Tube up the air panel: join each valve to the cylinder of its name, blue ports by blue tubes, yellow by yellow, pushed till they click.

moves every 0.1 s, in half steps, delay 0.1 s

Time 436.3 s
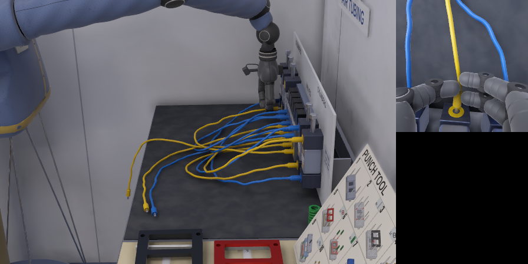C524 R553692738501600500497500600000t500486660i515505660m485509660e478570663

R514496496e499504516
R516496497t500507496i500495498
R516496501m500495498
R518496501t500505497i500497498m500496498
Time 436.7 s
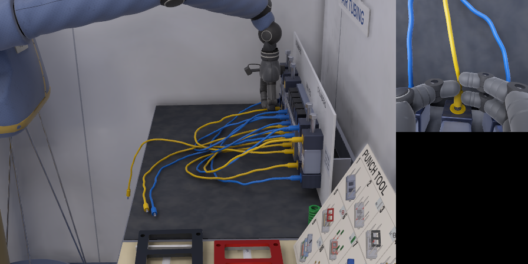C524 R554692737501600500497500600000t500486660i515505660m485510660e477570665

R522496499
R526496499
R526496499
R520498500
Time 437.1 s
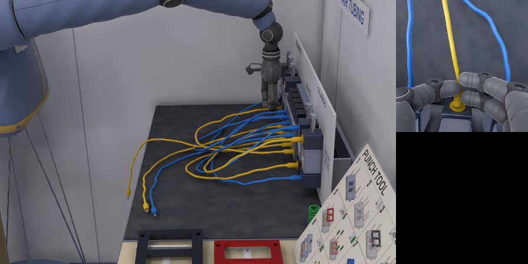C524 R556692738500600500497500600000t500485660i515505660m485509660e477571667

hold
hold
hold
R513498499
R506500499
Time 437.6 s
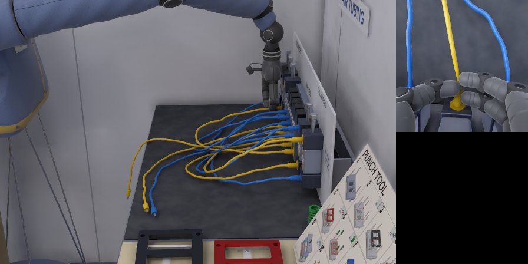C524 R556692738501600500498500600000t500485660i515505660m485510660e477571667

R498500501
R492500502
hold
Rt500506497
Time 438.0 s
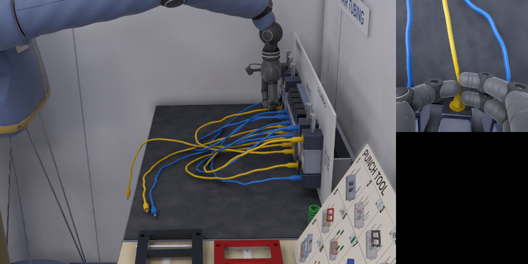C524 R555692738501600500497500600000t500486659i515505660m485509660e478570665

R495498503i500496499
Ri500495498m500496498
Rt500507496m500495498
hold
Rt500508495i500494497
Rm500494497
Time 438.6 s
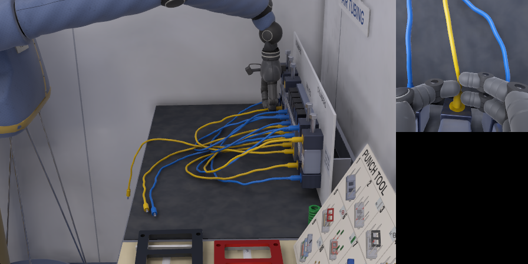C524 R555692738501600500497500600000t500486660i515505660m485509660e477570665

Ri500495497m500495497
R498498501t500503497i500502499m500501499
Rt500495499i500511500m500508500
R498496501t500492500i500515500m500511500
R494490501t500492500i500514501m500510501
R480480500i500508500
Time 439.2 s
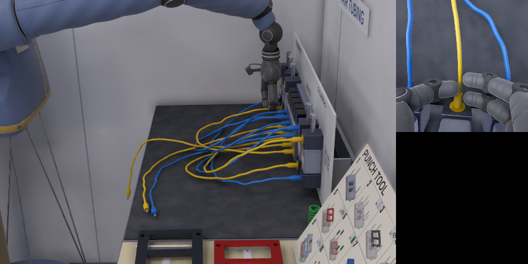C524 R555692738501600500497500600009t500482659i515513660m485515660e477570665

R465468496i500503500m500502500
R449458490
R430458482e494460443
R415462473500504500500e493462428
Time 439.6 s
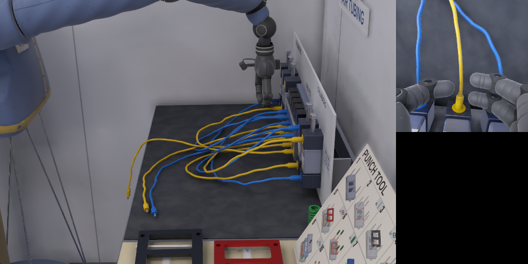C524 R547685736501600500497500600021t500477659i515521660m485520660e476561654

R403466468500510500500e492468420
R400474465501512502500e492478420
R397482464501514502500e492486425
R399488463501514502500e491492429
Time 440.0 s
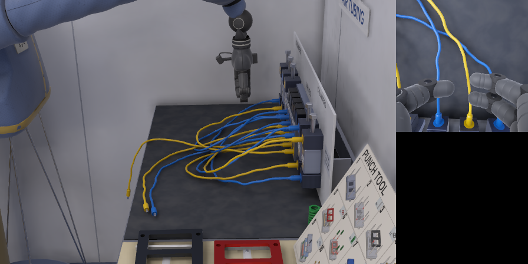C524 R526679729503600500504500600021t500477659i515521660m485520660e474555635

R399492463499516503500e490496432
R397498459498516501500e490500436
R396502460498516501500e490504441
R397506459499516503500e490506445
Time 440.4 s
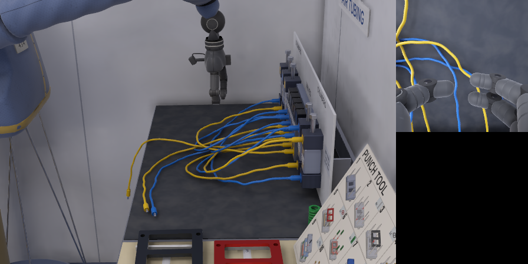C524 R507677721504600500514499599021t500477659i515521660m485520660e472553624

R400512460499514503500e491508447
R400516460500514500500e492512453
R400520460500514500500e492516455
R402526459499510503500e495520460
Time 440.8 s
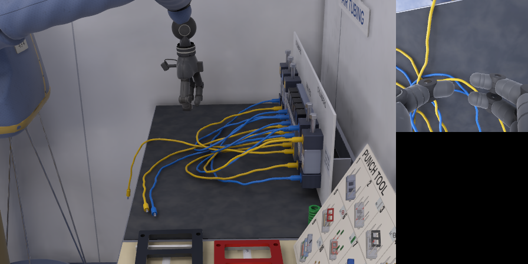C524 R485680712504600500525499597021t500477659i515521660m485520660e469553612

R408532463499508503500e497524466
R422536470e500528476
R441538477e503530483
R460536485
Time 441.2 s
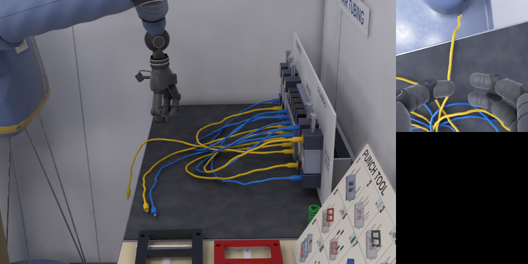C524 R464687703504600499531499595021t500477659i515521660m485520660e468559605

R473532490
R485526496
R493518499
hold
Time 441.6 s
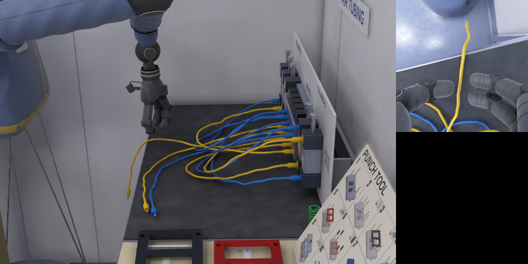C524 R459694701503600499531500595021t500477659i515521660m485520660e470564605

R499500503
hold
hold
R499508503500506500500
R499520503500510500500
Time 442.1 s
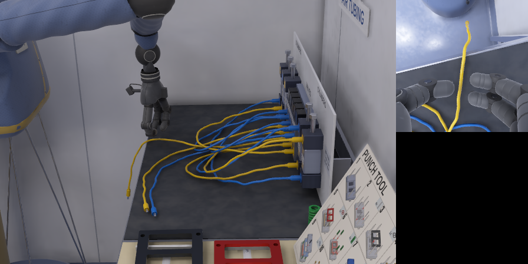C524 R459695701503600499532500595021t500477659i515521660m485520660e470565605

R499530503500510500500
R497532503500506500500
R496530502e505522502
R498522501
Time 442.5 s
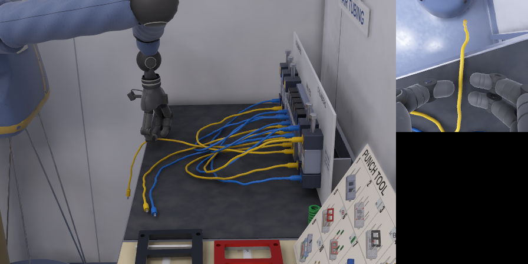C524 R459701701503600499537500593021t500477659i515521660m485520660e471570606

R498512501
hold
hold
hold
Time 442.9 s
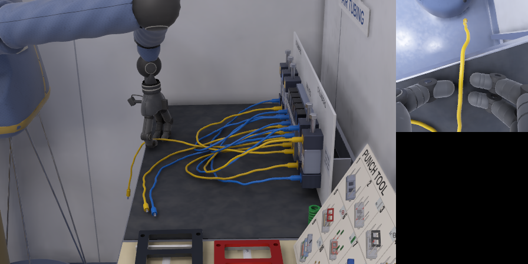C524 R459705701503600499537500593021t500477659i515521660m485520660e472571606

Rt500506500i500495500m500495500
hold
Rt500506500i500495500m500495500
Rt500504500i500495500m500495500
Rt500503500i500495500m500495500
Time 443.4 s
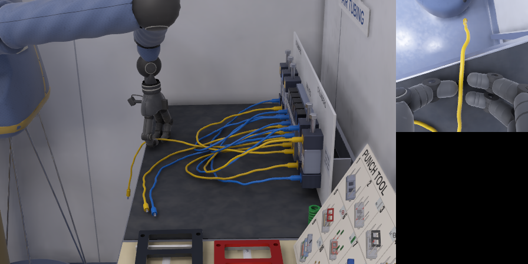C524 R459705701503600499537500593011t500483659i515516660m485516660e472571606

Rt500503500i500495500m500495500
Rt500504500i500495500m500495500
Rt500504500i500495500m500495500
Rt500502500i500494500m500494500
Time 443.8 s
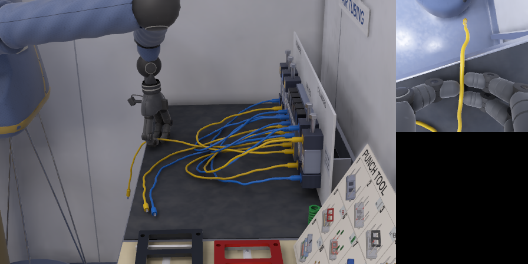C524 R459705701503600499537500593002t500486659i515511661m485511661e472571606

Rt500500499i500494499m500494499
Rt500501499i500498499m500498499
Rt500505497i500497497m500497497
Rt500507497i500496497m500496497
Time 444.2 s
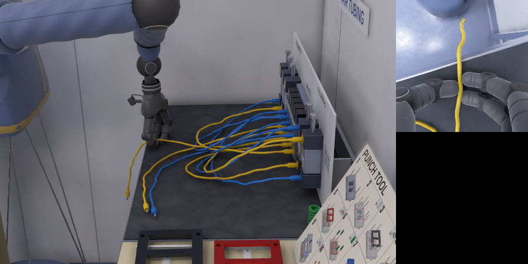C524 R459705701503600499537500593002t500485660i515509661m485509662e472571606

Rt500508496i500495497m500495497
hold
hold
hold
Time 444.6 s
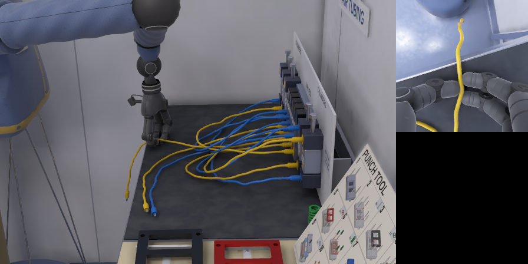C524 R459705701503600499537500593000t500487659i515509660m485509661e472571606

hold
hold
hold
R499492503
